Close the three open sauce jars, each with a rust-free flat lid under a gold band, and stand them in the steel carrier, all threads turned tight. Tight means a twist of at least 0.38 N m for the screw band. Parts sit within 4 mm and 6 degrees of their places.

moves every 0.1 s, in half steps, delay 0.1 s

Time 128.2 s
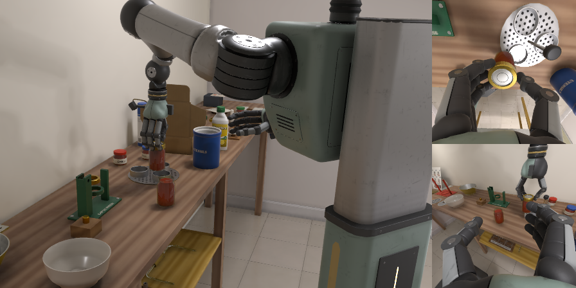C517 R520586591404521480480500598078t500451645i523547646m500547646r477547646e665567596 L456605609500600500531500595046t500530644i523477646m500466647r477474646e455505539

hold
hold
L503498505
L506498515497500500500
L507500529
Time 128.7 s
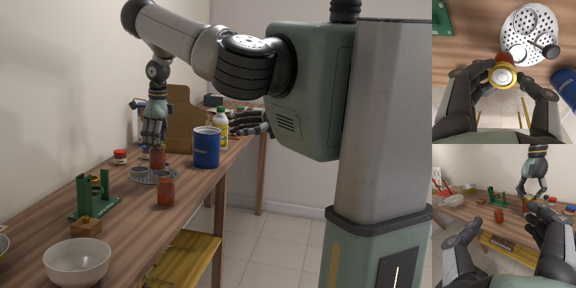C517 R520586591404521480480500598078t500451645i523547646m500547646r477547646e665567596 L456605610500600500531500595046t500530644i523477646m500466647r477474646e456505539

L508504540497500500500
L508510540494500501500
L509516536
L507520523497500500500
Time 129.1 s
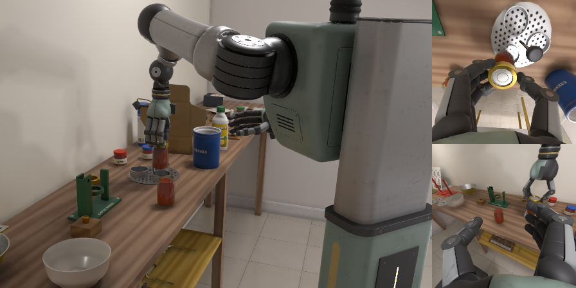C517 R520586591404521480480500598078t500451645i523547646m500547646r477547646e665567596 L458607618500600496531503595046t500530644i523477646m500466647r477474646e466510549

L501524508
L500526500
L500526497
L501524496
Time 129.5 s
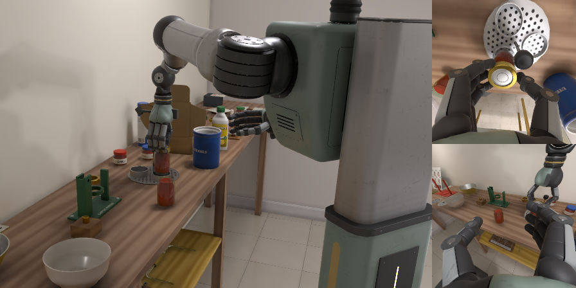C517 R520586591404521480480500598078t500451645i523547646m500547646r477547646e665567596 L459613622500600495531505595046t500530644i523477646m500466647r477474646e473516554

L501518496
L501512496e505522507
L500506497e506522508
Le508514506
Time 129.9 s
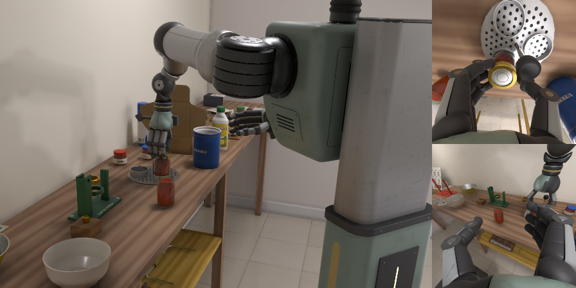C517 R520586591404521480480500598078t500451645i523547646m500547646r477547646e665567596 L459618622500600495531505595046t500530644i523477646m500466647r477474646e473520554

hold
hold
hold
hold
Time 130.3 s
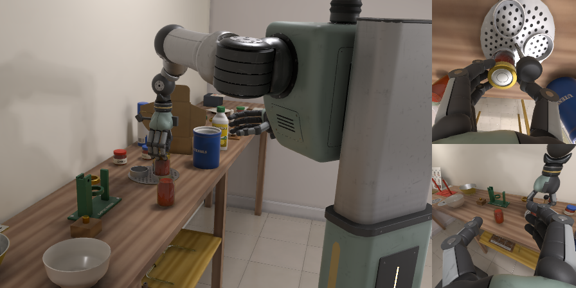C517 R520586591404521480480500598078t500451645i523547646m500547646r477547646e665567596 L459618622500600495531505595045t500529644i523477646m500466647r477474646e473521555

hold
L501500493
L501502493
hold
hold
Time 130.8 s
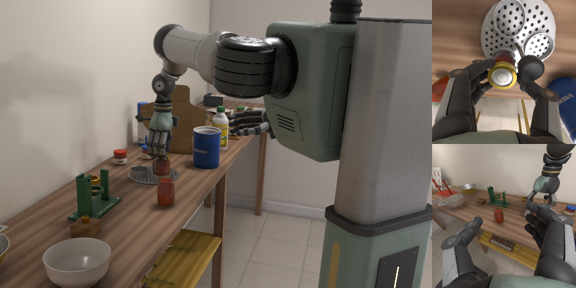C517 R520586591404521480479500598078t500451645i523547646m500547646r477547646e665567596 L459618621500600495531504595045t500529644i523477646m500466647r477474646e473521554

hold
Lt500472490i500511497m500522495r500514496
Lt500487497i500505499m500510499r500506499
Lt500501500i500500501m500500501r500500501
Li500499500m500499500r500499500
hold
Lt500500499i500499499m500500499r500499499
Lt500501500i500498500m500499500r500498500
Lt500505500i500493500m500495500r500493500
Lt500510500i500485500m500491499r500487500
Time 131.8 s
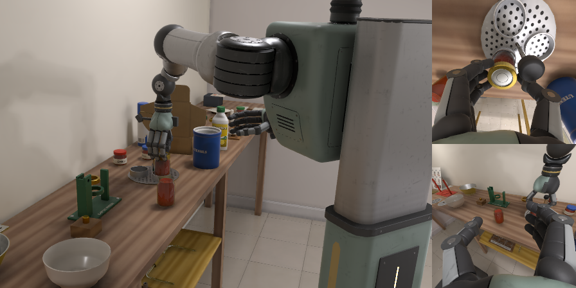C517 R520586591404521480480500598078t500451645i523547646m500547646r477547646e665568596 L459618621500600495531505595051t500532644i523474646m500463647r477471646e473521555

Li500487500m500494499r500490500
Lt500505500i500493500m500498500r500495500
R500498497 Lm500502500
L498496496
L498488496m500503500
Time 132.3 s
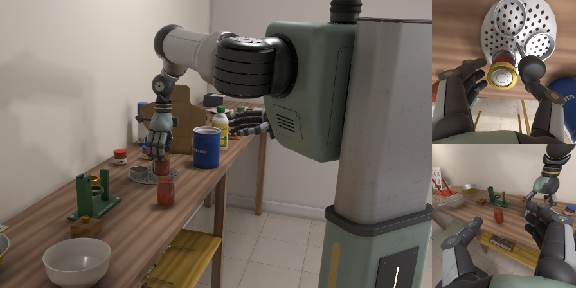C517 R520586591404521480480500598078t500451645i523547646m500547646r477547646e665567596 L459619621500600495531505595065t500540644i523461646m500457646r477461646e473521554

L499474494m500503500
L501452493
L500432490
L504432473
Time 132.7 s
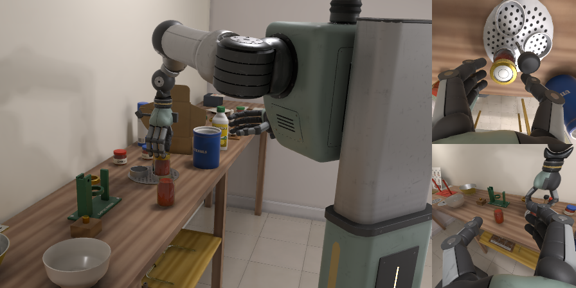C517 R520586591404521480479500598078t500451645i523547646m500547646r477547646e665567596 L459613621500600495531505595062t500540644i523461646m500460646r477461646e472517553

L508446452
L510472428503500500500
L515494406
L518508393503502500500
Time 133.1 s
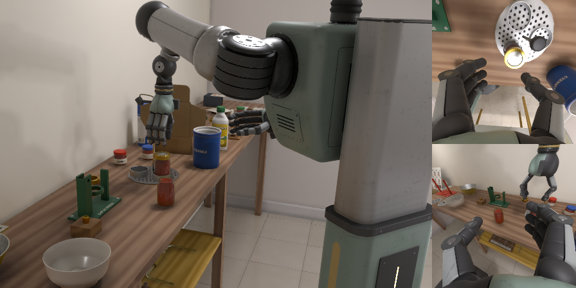C517 R520586591404521480479500598078t500451645i523547646m500547646r477547646e665567596 L461602609499600497531503595062t500540644i523461646m500461646r477461646e455505538

L520514390503502500500
L520514393503500497500
L520516393501500498500
L518522406
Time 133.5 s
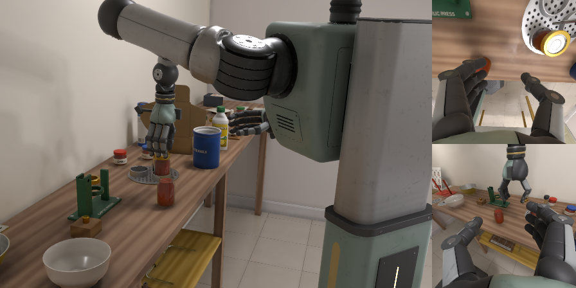C517 R520586591404521480479500598078t500451645i523547646m500547646r477547646e665567596 L464605589500600499531501595062t500540644i523461646m500461646r477461646e443505524

L514526423501500498500
L511528449
L507524472
L503514487
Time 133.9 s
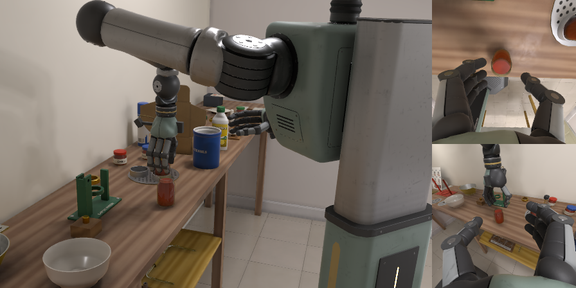C517 R520586591404521480479500598078t500451645i523547646m500547646r477547646e664568596 L467611571500600500531500595062t500540644i523461646m500461646r477461646e436509512

L501504496
hold
hold
hold
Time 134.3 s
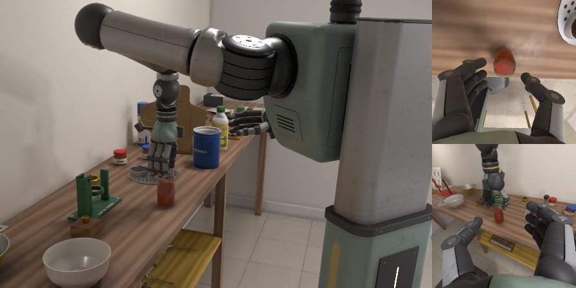C517 R520586591404521480480500598078t500451645i523547646m500547646r477547646e664568596 L467612571500600500531500595062t500540644i523461646m500461646r477461646e436510512

hold
hold
L500500500
L500500503
Le502496504
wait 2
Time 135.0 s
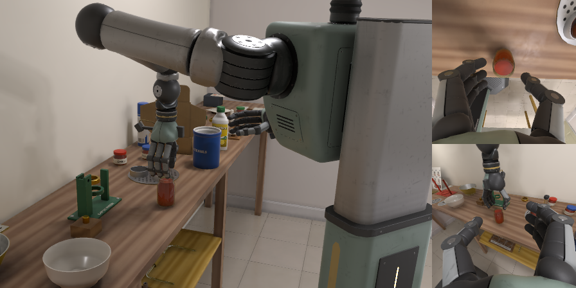C517 R520586591404521480480500598078t500451645i523547646m500547646r477547646e664568596 L467612571500600500531500595062t500540644i523461646m500461646r477461646e436509512

L501502498
L501508498
L503518497
L503522497
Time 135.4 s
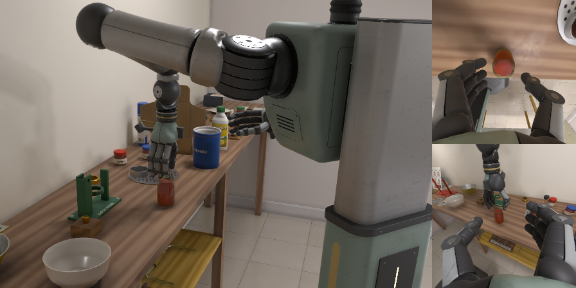C517 R520586591404521480480500598078t500451645i523547646m500547646r477547646e664568596 L467613571500600500531500595062t500540644i523461646m500461646r477461646e436510513

L501522496
L500520497
L501514498
L501508498
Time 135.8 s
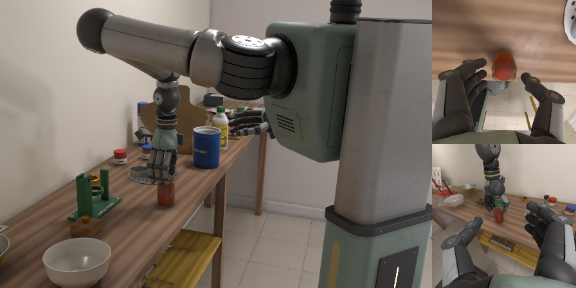C517 R520586591404521480480500598078t500451645i523547646m500547646r477547646e664568596 L467618571500600500531500595062t500540644i523461646m500461646r477461646e436513514

hold
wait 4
Lt500496500i500503500m500503500r500503500
Lt500493500i500507500m500507500r500507500
Lt500490500i500510500m500510500r500510500
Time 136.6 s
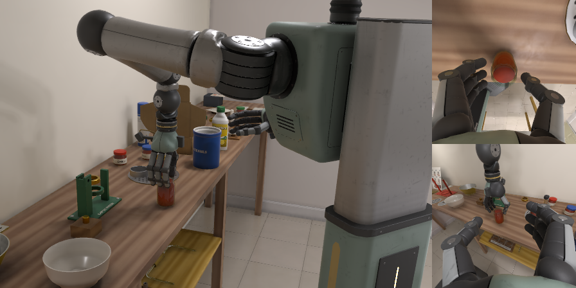C517 R520586591404521480480500598078t500451645i523547646m500547646r477547646e664568596 L467620571500600500531500595059t500539644i523463646m500462646r477463646e436513514

Lt500488500i500511500m500511500r500511500
Lt500489500i500511500m500512500r500512500
Li500511500m500512500r500512500
Lt500495499i500501500m500503499r500501500
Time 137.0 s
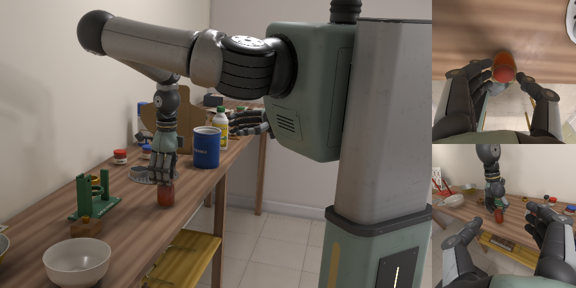C517 R520586591404521480480500598078t500451645i523547646m500547646r477547646e664568596 L467620571500600500531500595041t500530645i523474646m500471647r477474647e436513514

Lt500483495i500503498m500509497r500503498
Lt500472489i500508497m500515495r500508496
Lt500471488i500510496m500519494r500510496
L501498498t500471488i500513497m500526493r500514496
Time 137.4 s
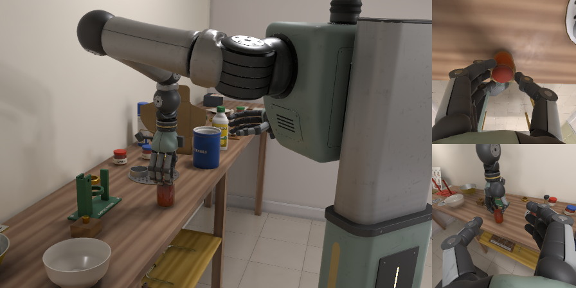C517 R520586591404521480480500598078t500451645i523547646m500547646r477547646e664568596 L467620571500600500531500595039t500526644i523479645m500469647r477479645e436513514

L501494498m500527492
L501490498
L501486498
L501484498
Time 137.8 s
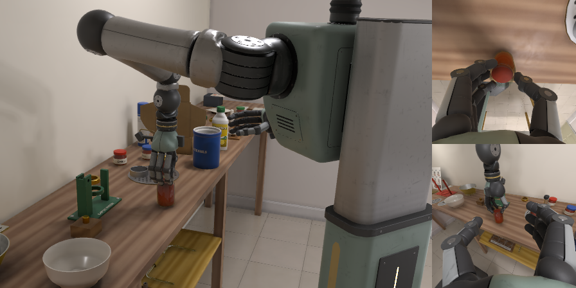C517 R520586591404521480480500598078t500451645i523547646m500547646r477547646e664568596 L467619571500600500531500595039t500525644i523480646m500469647r477479646e436513514

L501486498
L501488498
hold
hold
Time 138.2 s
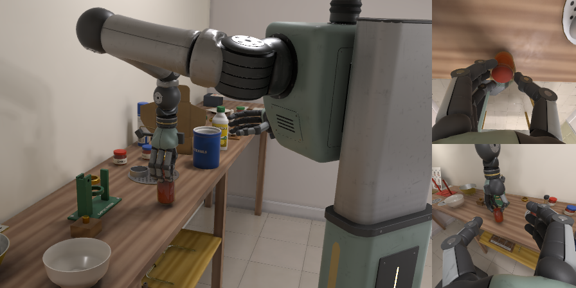C517 R520586591404521480480500598078t500451645i523547646m500547646r477547646e665568596 L468617571500600500531500595039t500525644i523480646m500469647r477479646e436512513

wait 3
L500482497
L501464498
L509440502500498500500e504466495
L518422507500492500500e512458504
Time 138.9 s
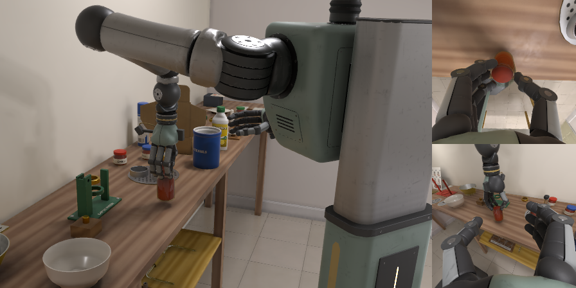C517 R519586591404521480480500598078t500451645i523547646m500547646r477547646e664568596 L468612571500600500531500595039t500525644i523480646m500469647r477479646e436508512

L536414516500484500500e519452515
L554414526500476500500e534436531
L569416533500470500500e544436544
L579420536500466500500e554434547
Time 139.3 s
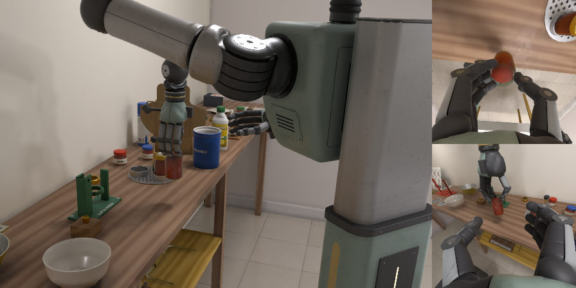C517 R519586591404521480479500598078t500451645i523547646m500547646r477547646e664567596 L476594576500600500517500599039t500525644i523480646m500469647r477480646e443495517

L581424537500464500500e560438549
L581428537500464500500e567436544
L579434533500468500500e565446540
L575446528500474500500e556466538
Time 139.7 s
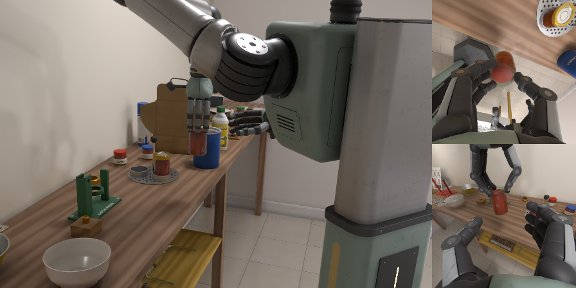C517 R520586591404521480480500598078t500451645i523547646m500547646r477547646e664568596 L492580583500600500494500600038t500525644i523480646m500469647r477480646e453485524

L572464523501484498500e546484538
L566480518501492498500e542494537
L560490512e539498534
L552496509
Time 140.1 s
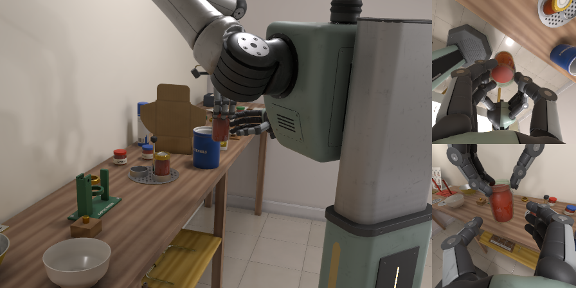C517 R520586591404521480480500598078t500451645i523547646m500547646r477547646e664568596 L510572589500600500480500598038t500525644i523480646m500469647r477480646e466479534

L537496505
L524498502
hold
hold
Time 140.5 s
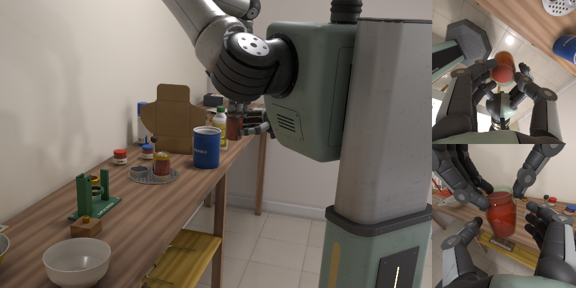C517 R520586591404521480480500598078t500451645i523547646m500547646r477547646e664568596 L518572591500600500480500598038t500525644i523480646m500469647r477480646e469479537

hold
L500496497
hold
hold
hold
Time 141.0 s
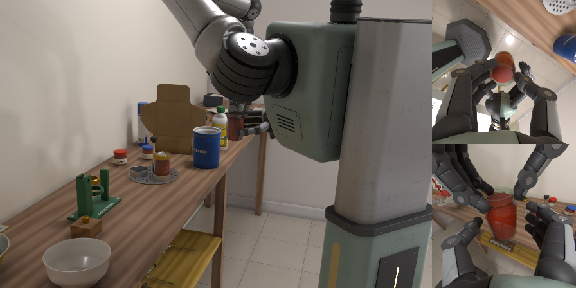C517 R520586591404521480479500598078t500451645i523547646m500547646r477547646e664568596 L518572591500600500480500598038t500525644i523480646m500469647r477480646e469479537

hold
hold
L499496494t500473489i500512495r500512496
hold
L498496496
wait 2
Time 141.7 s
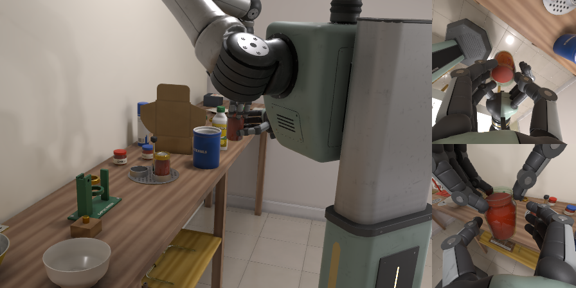C517 R520586591404521480480500598078t500451645i523547646m500547646r477547646e664568596 L518572591500600500480500598039t500526644i523480645m500469647r477480646e469479537

Rt500503500i500498500m500498500r500498500 L498496499497500500500
Rt500506500i500495500m500495500r500494500 L500496500
Ri500495500m500495500 L502496501497500500500e512494504
Ri500495500m500495500r500495500 L500496503496500499500e517490504
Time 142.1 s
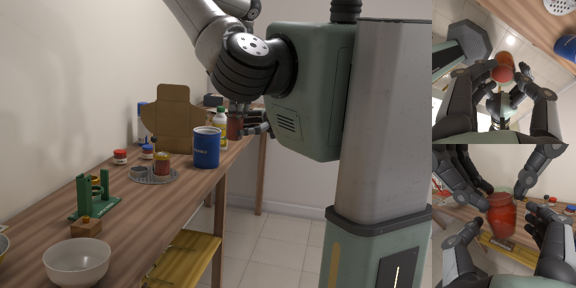C517 R520586591404521480480500598075t500453645i523545646m500545646r477545646e664568596 L518572591500600499480501598039t500526644i523480645m500469647r477480646e470479538

Rt500503500i500495500m500495500r500496500 L499494502496500499500e517488504
Rt500500499i500499500m500499500r500499500 Le514488501
Rt500507499i500496500m500496500r500496500 L498496499
Rt500501500i500499500m500499500r500499500 L500498497500500500500
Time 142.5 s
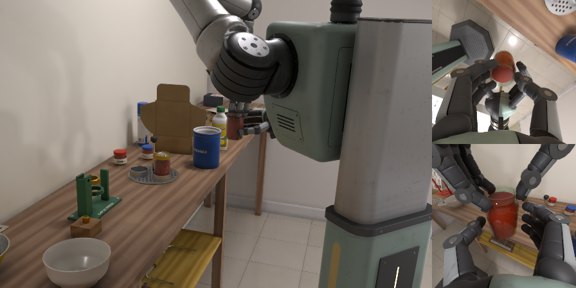C517 R520586591404521480480500598065t500457645i523540646m500540646r477540646e664567596 L518572592500600496480504598038t500526644i523480645m500469647r477480646e473477538

Rt500502500i500499500m500498500r500499500
Rt500509499i500495500m500494500r500495500
Rt500501500i500499500m500499500r500499500
Rt500503500i500496500m500496500r500496500
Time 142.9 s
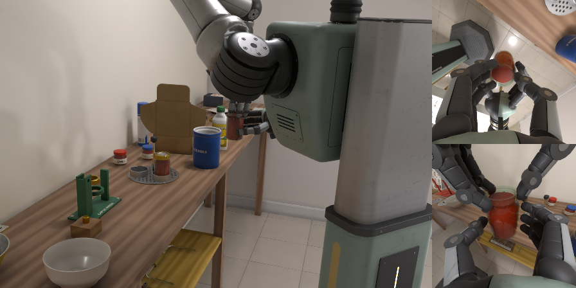C517 R520586591404521480480500598056t500463644i523537646m500536646r477537646e664567596 L518572592500600496480504598038t500526644i523480645m500469647r477480646e473477538

Rt500500501i500494500m500495500r500494500
Ri500490500m500491500r500491500
Ri500489500m500489500r500489500
Rt500512498i500496499m500497499r500497499
